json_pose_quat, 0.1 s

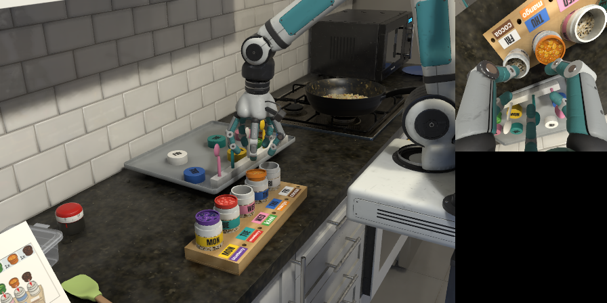R 455 94 139, 7 1 -100, 98 18 7, 71, tips 0 -44 147, 46 -15 146, 26 35 147, -26 35 147, -41 -14 147. Base. Camera -152 1090 616, 53 -76 -38, -83 -56 -4
{"arm": {"position": [0.455, 0.094, 0.139], "rotation": [0.024, 0.640, 0.768, 0.024], "gripper": 0.071, "thumb": [0.000, -0.044, 0.147], "index": [0.046, -0.015, 0.146], "middle": [0.026, 0.035, 0.147], "ring": [-0.026, 0.035, 0.147], "little": [-0.041, -0.014, 0.147]}, "base": [0.000, 0.000, 0.000]}

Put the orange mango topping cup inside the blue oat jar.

{"arm": {"position": [0.489, 0.042, 0.157], "rotation": [0.030, 0.629, 0.776, 0.023], "gripper": 0.074, "thumb": [0.000, -0.045, 0.147], "index": [0.045, -0.015, 0.146], "middle": [0.027, 0.036, 0.147], "ring": [-0.027, 0.036, 0.147], "little": [-0.043, -0.014, 0.147]}}
